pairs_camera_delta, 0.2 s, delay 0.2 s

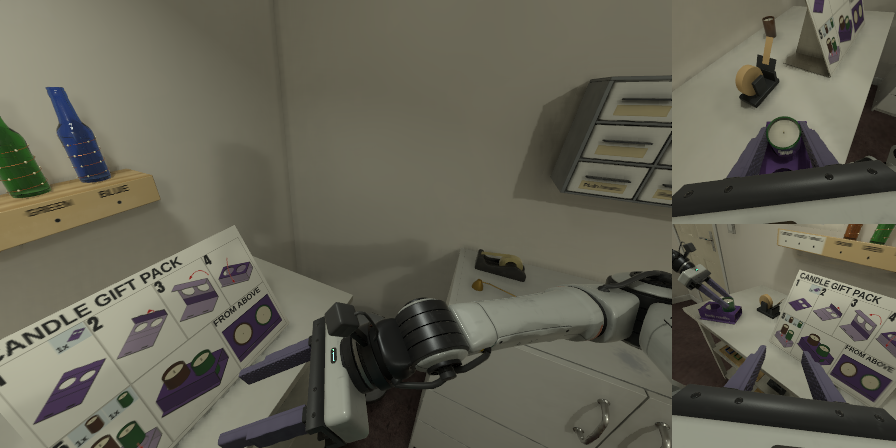R -122 236 329, -87 45 22, -2 -47 88, 65. L -476 472 127, -11 29 95, 99 -7 14, 58. Base. Camera 1361, 0 -88 -47

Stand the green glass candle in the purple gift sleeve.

R: position x=+0 y=+0 z=+0 | L: position x=+1 y=+15 z=+8 rotation rx=+0.2 ry=+0.0 rz=-0.1 grip=+11 | base forward=+0 left=+0 turn_left=+0.0
